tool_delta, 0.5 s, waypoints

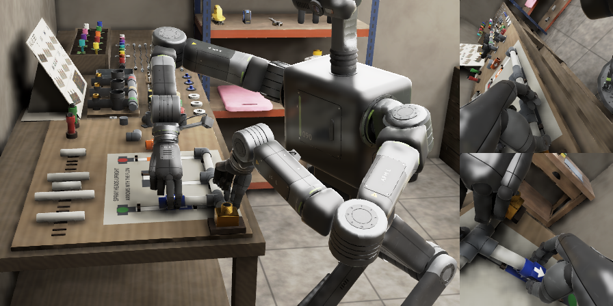R -119 680 1335, -1 100 -1, 12 0 -99, 23, tips 13 27 124, 24 64 126, 7 65 125, -10 42 59, -21 41 54. L 22 676 1327, -20 98 -3, 15 0 -99, 52, tips 15 -13 124, 24 -80 126, 8 -80 125, -10 -40 66, -22 -39 59. Base. Camera 1571, 1 38 92, 100 -2 0

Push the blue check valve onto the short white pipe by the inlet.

R501499501500501500486t506512498i499494499m499494497r500501497l500501497 L504500499500499499501t500500501i500500500m498499500r500499499l500500500 B500500500
